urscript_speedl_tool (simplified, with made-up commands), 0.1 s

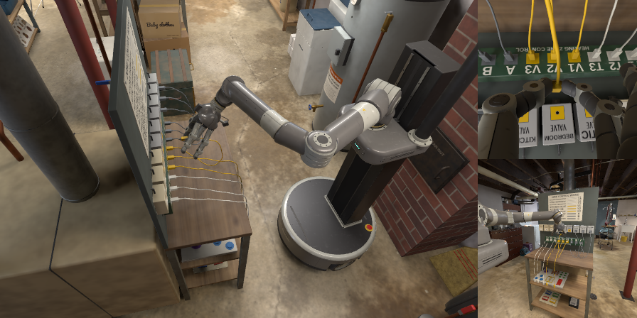R -179 902 854, -65 72 -23, 23 -10 -97, 8, tips 0 -18 175, 30 95 176, 0 14 177, -30 95 176. Base. Camera 1919, 3 77 63, 100 -3 0

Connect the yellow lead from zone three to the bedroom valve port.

speedl(in_tool([-0.034, 0.005, 0.033, -0.01, -0.06, -0.13]), a=5)
rq_move(255)
set_thumb([0.000, 0.000, 0.000])
set_index([0.000, 0.000, 0.000])
set_middle([0.000, 0.000, 0.000])
set_ring([0.000, 0.000, 0.000])
set_base([0.000, 0.000, 0.00])
